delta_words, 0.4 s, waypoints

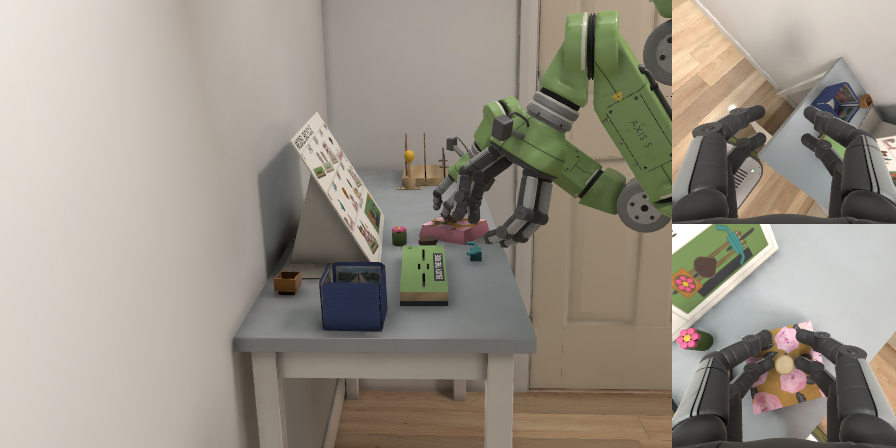R 231 401 1488, -36 82 44, 77 0 64, 26, tips 19 -21 146, 18 21 146, -18 20 147, -18 -21 147. L 180 257 872, -50 87 5, -54 -35 77, 42, tips 18 29 147, 18 -29 146, -18 -29 146, -18 30 147. Base. Camera 457, -1 27 96, 100 5 0

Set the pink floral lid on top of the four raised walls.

R right 0 close 22t500511497i500484496m500483495r500517495 L up 1 open 1t500500500i500499501m500500500r500500500 B500500500
